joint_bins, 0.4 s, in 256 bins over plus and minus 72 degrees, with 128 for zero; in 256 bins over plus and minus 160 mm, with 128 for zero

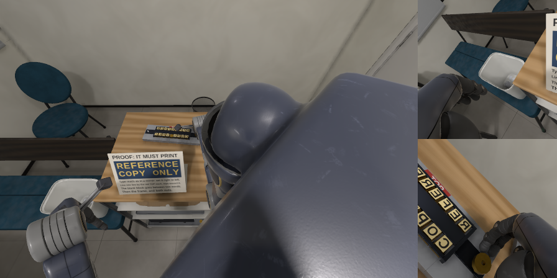R joints 41 10 7 78 -4 -51 5, 386 -536 40, -1 0 -100, 61 -79 -1, 36, tips 15 21 125, 24 71 125, 7 72 125, -10 41 64, -22 39 58. L joints -34 17 -6 108 -21 -95 33, 429 4 230, 0 0 -100, -100 0 0, 96, tips 15 12 123, 21 -106 124, 4 -106 125, -13 -107 122, -28 -104 102. Torso joints 720. Base. Head -62 54. Camera 67 -66 772, 27 -52 -81, -88 -47 0

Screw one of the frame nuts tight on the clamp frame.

162 141 109 112 185 106 30 96 128 128 128 128 128 128 128 128 128 128 127 129 127 128 129 128 128 128 128 128 128 128 255 128 128 128 128 128 128 128 128 128 128 128 128 128 128 128 127 128 128 128 128 128
